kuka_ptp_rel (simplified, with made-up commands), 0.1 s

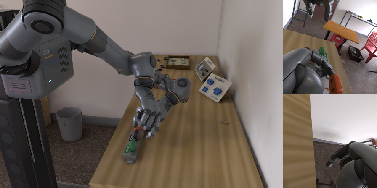R joints 120 52 -123 115 93 -85 112, 520 -199 153, -36 -23 -90, 68 -72 -9, 35, tips 17 11 124, 27 81 125, 6 44 75, -13 40 67. L joints 56 29 -62 50 -54 93 144, 473 12 76, -85 -7 -53, -15 98 11, 26, tips 16 -17 123, 26 -73 125, 6 -45 63, -14 -42 56. Torso joints 612. Base. Camera 682 -889 592, -21 89 -40, 98 22 -2

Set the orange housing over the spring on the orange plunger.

R: GRIP(34.8)
L: PTP_REL {A1 0.25, A2 -0.30, A3 -0.26, A4 -0.66, A5 -0.13, A6 0.27, A7 -0.37}
L: GRIP(10.4)
